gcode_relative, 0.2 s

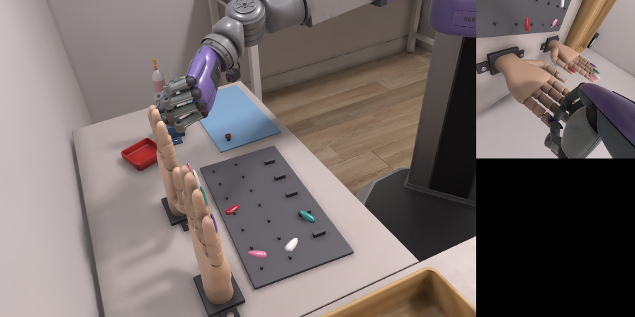R 736 -407 975, 70 -68 -22, 65 73 -21, 0, tips 18 38 104, 20 56 104, 7 33 78, -8 30 70, -17 30 62. Base. Camera 1125 35 1312, -64 -47 -61, -52 85 -11

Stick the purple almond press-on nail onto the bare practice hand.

G91 G1 X1.6 Y-0.9 Z0.1
